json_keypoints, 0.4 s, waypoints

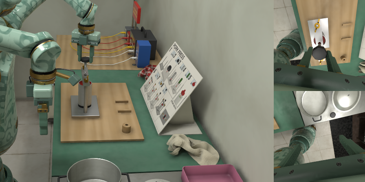R 279 -368 298, 0 0 -100, 0 -100 0, 110. L 424 199 248, 0 0 -100, 94 -34 0, 38. Base. Camera 329 -1328 875, 19 88 -45, 98 -17 8
{"right": {"points": [278.8, -367.9, 417.9, 278.6, -302.7, 298.0, 278.8, -432.7, 297.8]}, "left": {"points": [423.9, 199.7, 368.3, 451.1, 189.2, 248.3, 396.4, 209.2, 248.2]}, "base": [0.0, 0.0, 0.000]}

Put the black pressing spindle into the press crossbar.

{"right": {"points": [278.8, -367.9, 417.8, 278.6, -302.7, 297.9, 278.8, -432.7, 297.7]}, "left": {"points": [425.4, 200.5, 354.4, 447.0, 191.8, 234.2, 401.4, 208.5, 234.6]}}
